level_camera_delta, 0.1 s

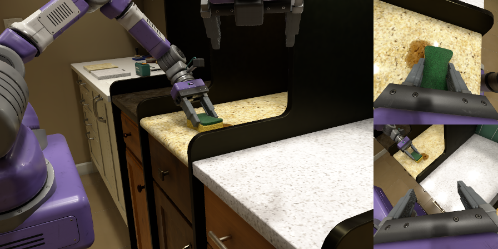R 92 40 522, 15 66 73, 98 1 -21, 94. L 31 290 942, 39 68 -62, -85 0 -53, 50. Camera 318, -2 31 95, 100 6 0

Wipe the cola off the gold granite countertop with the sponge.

R500500500 L521502526500498500498
